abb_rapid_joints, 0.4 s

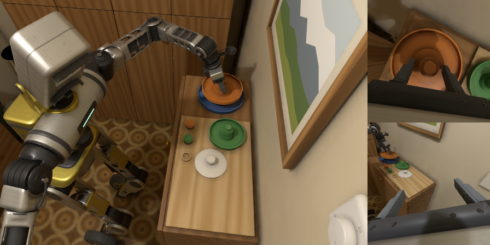R joints 10 60 52 110 117 -90 132, 353 -382 286, 66 71 -25, 73 -53 42, 110. L joints 80 71 -67 106 -108 90 53, 483 387 80, 37 14 -92, 36 -93 0, 62. Torso joints 383. Base. Camera 522 -406 881, -14 57 -81, 97 26 1
T_ROB_R: MoveAbsJ [10.4,59.6,51.7,109.8,116.8,-90.2,132.5], vmax, fine, tool0;
T_ROB_R: g_MoveTo 110.0;
T_ROB_L: MoveAbsJ [80.0,71.3,-67.4,105.9,-108.2,89.6,52.7], vmax, fine, tool0;
T_ROB_L: g_MoveTo 62.4;
Set_torso [383.3];
Set_base [0.0,0.0,0.0];

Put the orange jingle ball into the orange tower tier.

T_ROB_R: MoveAbsJ [10.4,59.5,51.7,109.8,116.8,-90.2,132.4], vmax, fine, tool0;
T_ROB_L: MoveAbsJ [84.0,70.5,-63.9,115.6,-100.9,98.0,54.2], vmax, fine, tool0;
Set_base [0.1,0.0,0.0];
